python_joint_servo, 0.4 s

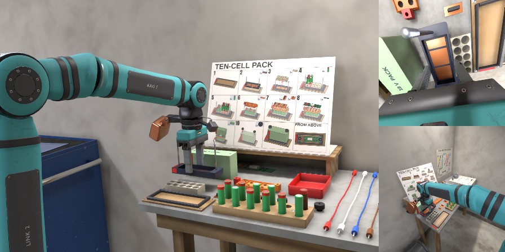R joints -29 -1 105 0 76 -98, 573 278 63, 0 0 -100, -81 -59 1, 56. Base. Camera 140 -806 412, 36 91 -19, 92 -38 -7
arm.servo_j([-0.499, -0.014, 1.825, -0.002, 1.333, -1.703])
arm.gripper.move(0.056)
base.move(0.000, 0.000, 0.000)

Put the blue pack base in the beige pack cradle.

arm.servo_j([-0.449, -0.180, 1.971, -0.001, 1.351, -1.763])
arm.gripper.move(0.046)
